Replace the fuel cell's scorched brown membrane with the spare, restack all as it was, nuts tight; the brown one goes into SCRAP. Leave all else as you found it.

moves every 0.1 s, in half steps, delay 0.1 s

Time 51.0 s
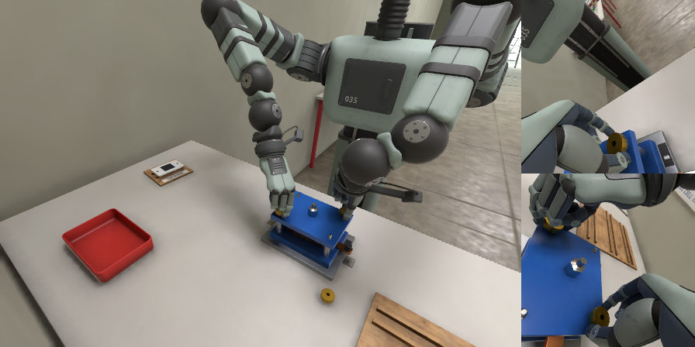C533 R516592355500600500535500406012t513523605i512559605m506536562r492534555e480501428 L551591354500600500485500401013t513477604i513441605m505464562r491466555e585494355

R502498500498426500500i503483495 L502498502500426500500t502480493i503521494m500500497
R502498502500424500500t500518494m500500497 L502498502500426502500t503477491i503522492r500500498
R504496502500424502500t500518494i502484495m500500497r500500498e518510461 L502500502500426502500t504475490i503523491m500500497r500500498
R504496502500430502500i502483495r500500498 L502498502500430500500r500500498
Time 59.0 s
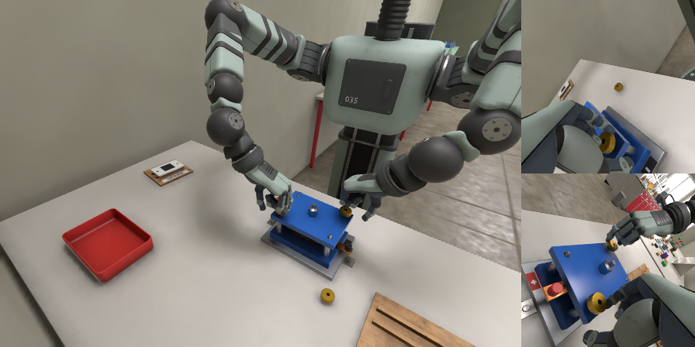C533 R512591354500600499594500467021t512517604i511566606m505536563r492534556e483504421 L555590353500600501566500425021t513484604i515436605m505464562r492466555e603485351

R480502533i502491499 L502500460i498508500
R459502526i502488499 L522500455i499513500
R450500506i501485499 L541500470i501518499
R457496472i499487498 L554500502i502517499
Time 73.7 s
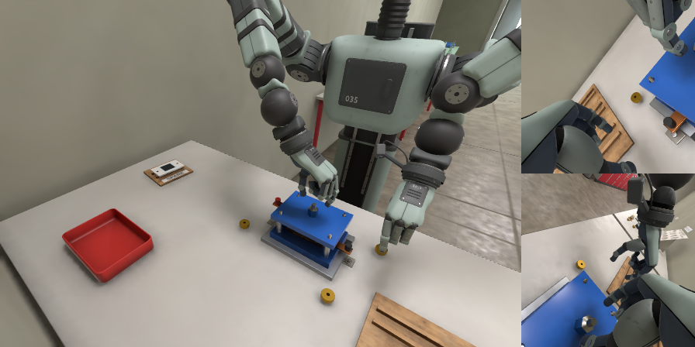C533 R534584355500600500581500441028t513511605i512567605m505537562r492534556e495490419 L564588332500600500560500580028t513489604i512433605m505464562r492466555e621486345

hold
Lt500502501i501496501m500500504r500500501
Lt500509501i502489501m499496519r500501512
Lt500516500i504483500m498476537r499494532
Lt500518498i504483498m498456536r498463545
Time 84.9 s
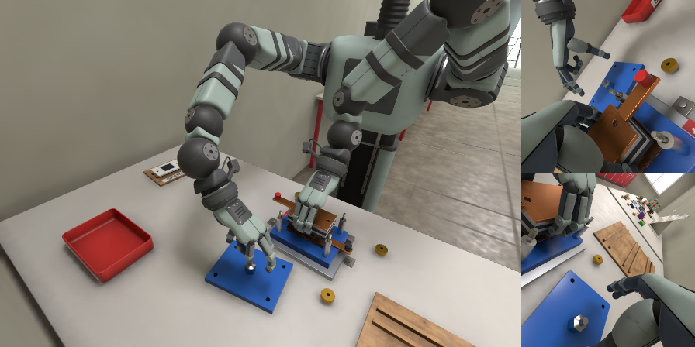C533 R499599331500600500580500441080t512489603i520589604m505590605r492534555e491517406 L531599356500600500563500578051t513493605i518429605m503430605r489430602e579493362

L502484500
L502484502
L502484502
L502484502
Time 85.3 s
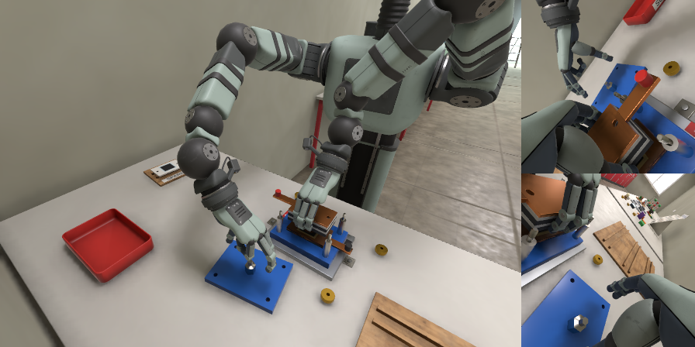C533 R499599331500600500580500441080t512489603i520589604m505590605r492534555e491517406 L531596356500600500563500578051t513493605i518429605m503430605r489430602e580491363

hold
Lt499476496r501504499
hold
hold
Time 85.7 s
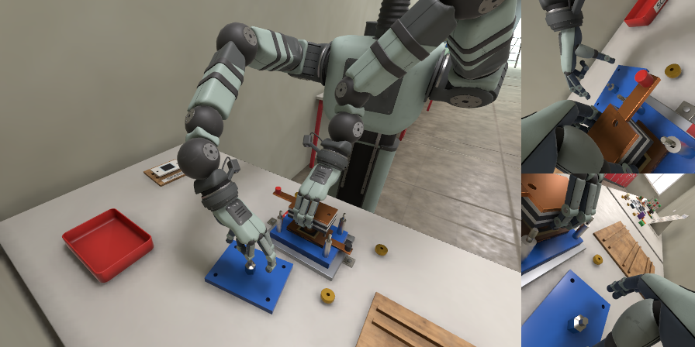C533 R499599331500600500580500441080t512489603i520589604m505590605r492534555e491517406 L531595356500600500563500578051t513493605i518429605m503430605r489430602e581490363

L502494500
hold
hold
hold
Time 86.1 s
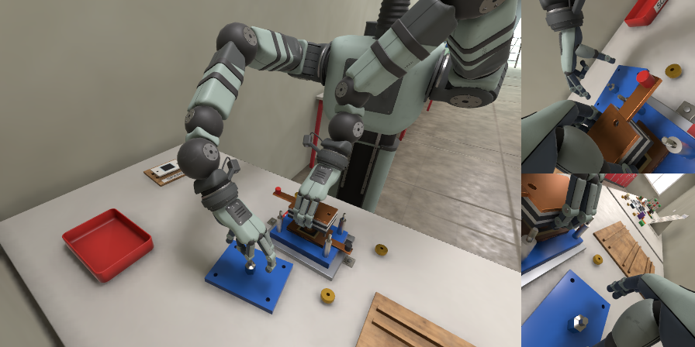C533 R499599331500600500580500441080t512489603i520589604m505590605r492534555e491517406 L531595356500600500563500578051t513493605i518429605m503430605r490430602e581490363

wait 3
L504496502
hold
R508496506500506500500t500508501i500493501m500496500 L502488502
R517490513500518500500t500509501i500491501m500494500 L502474502
R535478524500536500500t500507501m500494500e487450531 L510460496
R554468539498554500500t500502500i500499500m500499500 L525448487
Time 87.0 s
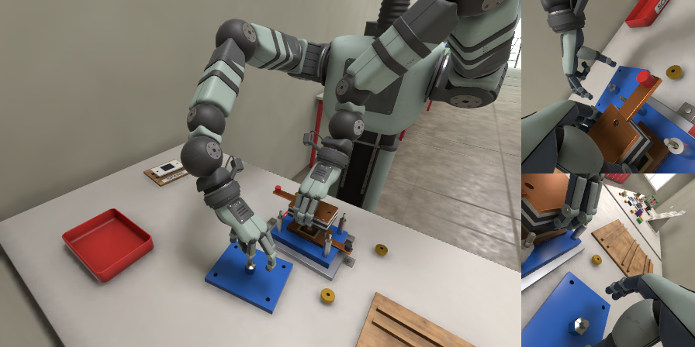C533 R500598332501600501577500436076t513495604i520583605m505586605r492534555e491514407 L530593356500600500563500578051t513493605i518429605m503430605r490430602e582488363

R568460549498568500500t500501500i500500501m500496500 L545454472
R576456554500576500500i500500501 L570476455e572484455
R580456554500578500500i500499500 L587496442e583500440
R580460554500580500500 L593506434e593506440
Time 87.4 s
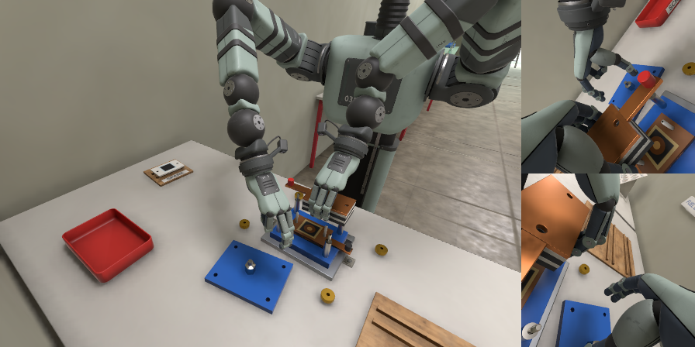C533 R513590341501600499540499408070t513498604i520581606m505581605r492534555e490497417 L539585350500600499563501578051t513493605i518429605m503430605r490430602e594482359

R576464552502580500500 L595506434
R568472549500576500500 L595504436
R554490541500572500500 L593504440
R535520526500568500500 L587506442
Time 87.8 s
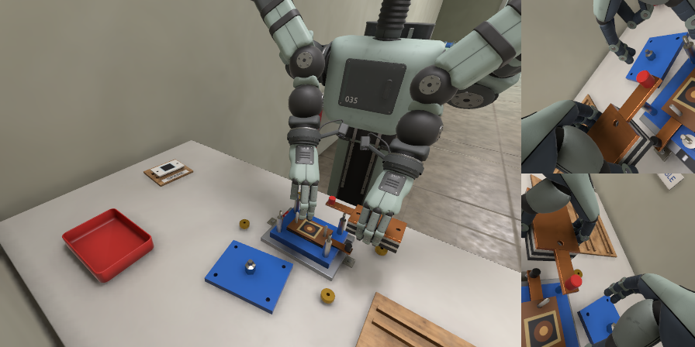C533 R529582351500600499484499401069t513498604i520580605m505580605r492534555e505483416 L559587336500600499563501578051t513493605i518429605m503430605r490430602e616484347

R517538513498560500500 L572504451
R506540506498544500500 L550502464
R498530504500528500500 L527500481
R496514506500514500500 L508496496500500498500
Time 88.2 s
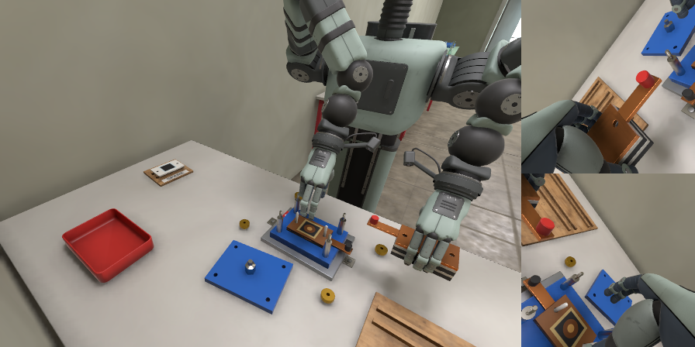C533 R534588354499600499445498416069t513498604i520580605m505580605r492534555e524485405 L575589324499600499563501578051t513493604i518430605m503430605r490430602e637489343

hold
hold
hold
hold
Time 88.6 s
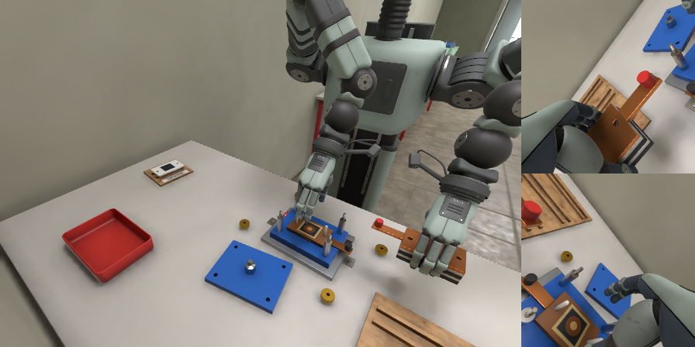C533 R534590355499600499440499420069t513498604i520580605m505580605r492534555e526486403 L576589324500600499563500578051t513493604i518430605m503430605r490430602e639489343

hold
L498494504
hold
hold
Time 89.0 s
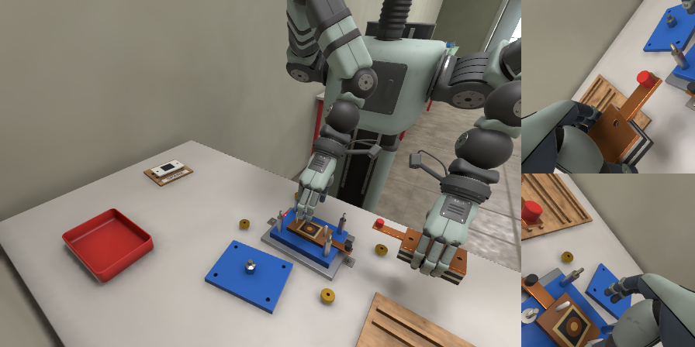C533 R534590355499600499440499420069t513498604i520580605m505580605r492534555e526486403 L576589323500600500563500578051t513493604i518430605m503430605r490430602e639489343

hold
R500510502t500502500i500499500m500498500
R500522502500498498500i500498500
R500538502
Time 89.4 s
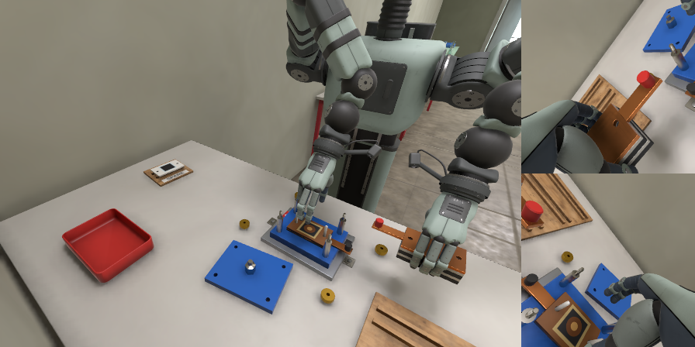C533 R534591355499600499440499420069t513499604i520580605m505580605r492534555e526487403 L576589324500600499563500578051t513493604i518430605m503430605r490430602e639489343

R498548500e489546471
R500550502e481556469
R500542502498500500500e483548475
R500530504e489536483
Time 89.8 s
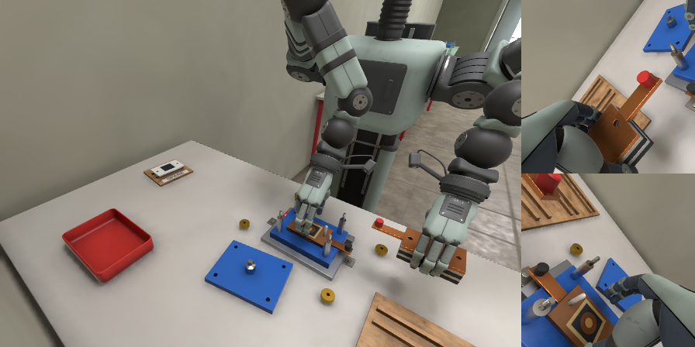C533 R534600354500600499441499419066t513500604i520579605m505579605r492534555e524495398 L576589323500600500563500578051t513493604i518430605m503430605r490430602e639489343

R500520504e490526490
Re492516494
R500502502
hold
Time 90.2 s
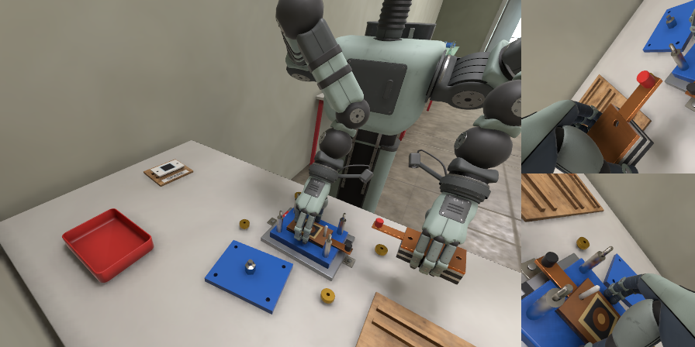C533 R534606354500600499441499419066t513500604i520579605m505579605r492534555e522501395 L576589324500600499563500578051t513493604i518430605m503430605r490430602e639489343

hold
R500498504
hold
Rt500505500i500497500m500496500
Rt500506500i500495500m500495500
Rt500506500i500495500m500495500
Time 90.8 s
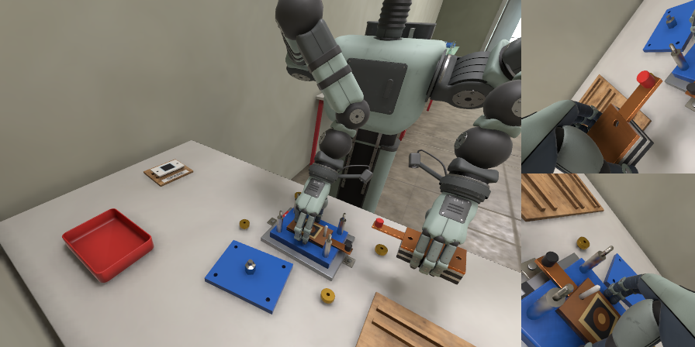C533 R534606354500600499441499419064t513501604i520578605m505578605r492534555e522501395 L576589323500600500563500578051t513493604i518430605m503430605r490430602e639489343

Rt500506500i500495500m500495500
Rt500505500i500495500m500495500
Rt500501500i500495500m500500501
Rt500505500i500499500m500499500
